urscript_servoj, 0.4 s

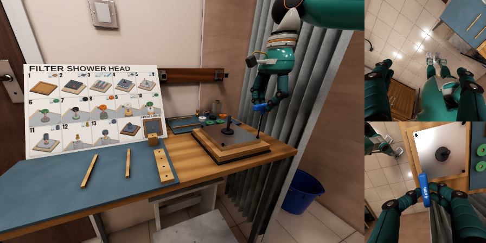R joints -36 71 56 124 89 -101 52, 206 -519 151, 1 2 -100, 75 -66 0, 10, tips 0 -13 145, 12 13 146, -12 15 146. L joints 123 76 -67 115 -54 104 -17, 342 184 389, 0 0 -100, 0 -100 0, 126, tips 0 75 145, 12 -74 147, -12 -74 147. Torso joints 465. Base. Head -52 22. Camera 165 -73 250, 58 -73 -37, -78 -62 0
servoj([-0.6338, 1.2425, 0.9758, 2.1700, 1.5582, -1.7546, 0.9092]) # right
rq_move(234) # right
set_thumb([0.000, -0.013, 0.145]) # right
set_index([0.012, 0.013, 0.146]) # right
set_middle([-0.012, 0.015, 0.146]) # right
servoj([2.1503, 1.3208, -1.1755, 2.0044, -0.9376, 1.8199, -0.2970]) # left
rq_move(0) # left
set_thumb([0.000, 0.075, 0.145]) # left
set_index([0.012, -0.074, 0.147]) # left
set_middle([-0.012, -0.074, 0.147]) # left
set_torso([0.465])
set_base([0.000, 0.000, 0.0000])
set_head([-0.9002, 0.3828])

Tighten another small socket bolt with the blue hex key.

servoj([-0.6914, 1.2620, 0.9878, 2.1593, 1.5712, -1.7038, 1.8228]) # right
rq_move(255) # right
set_thumb([0.000, 0.006, 0.136]) # right
set_index([0.012, 0.001, 0.141]) # right
set_middle([-0.012, -0.004, 0.138]) # right
servoj([2.1430, 1.3198, -1.1787, 2.0050, -0.9406, 1.8159, -0.2999]) # left
set_torso([0.466])
set_base([0.000, 0.000, -0.0002])
